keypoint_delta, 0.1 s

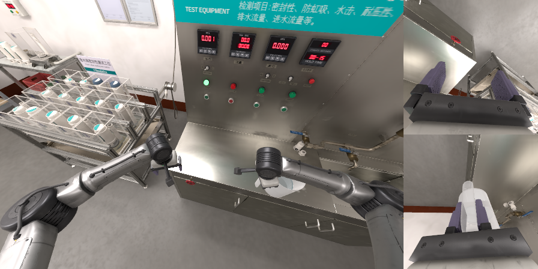R 259 549 197, 29 96 2, -5 0 100, 22. L -147 564 255, 0 100 0, -98 0 -19, 94. Base. Head -11 52. Camera 1635, 0 78 62, 100 0 0

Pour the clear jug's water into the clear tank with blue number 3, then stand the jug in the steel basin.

R498499501501498522504498478 L499500501 B520541500
